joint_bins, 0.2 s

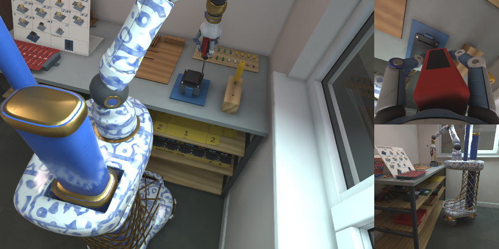R joints 57 27 34 94 -13 59 78, 489 -238 1069, 10 2 -99, -13 -99 -3, 36, tips 0 -27 145, 30 14 146, -12 13 142. Torso joints 582. Base. Camera -388 -290 1628, 63 6 -78, 22 -97 10

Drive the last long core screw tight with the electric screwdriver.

128 128 128 128 128 128 128 38 128 128 128 128 128 128 128 128 128 128 128 128 128
